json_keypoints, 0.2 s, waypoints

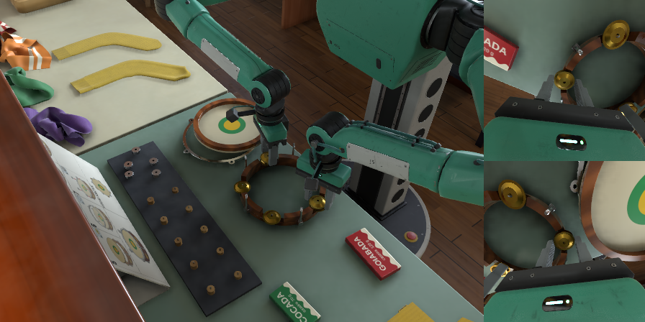R 421 6 39, -1 1 -100, -29 -96 -1, 42. L 420 194 38, 0 -1 -100, 33 -94 1, 42. Base. Camera 967 675 877, -40 -58 -71, -82 58 -1
{"right": {"points": [422.0, 4.2, 158.6, 430.0, 35.2, 38.8, 412.1, -24.2, 38.3]}, "left": {"points": [419.9, 194.6, 158.4, 430.0, 164.4, 38.5, 409.6, 223.3, 38.2]}, "base": [0.0, 0.0, 0.000]}

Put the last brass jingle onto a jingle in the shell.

{"right": {"points": [422.5, 4.2, 155.2, 429.6, 32.3, 35.5, 413.4, -21.4, 35.0]}, "left": {"points": [419.7, 194.9, 155.6, 428.4, 168.4, 35.7, 410.5, 219.8, 35.4]}, "base": [0.0, -0.1, 0.000]}
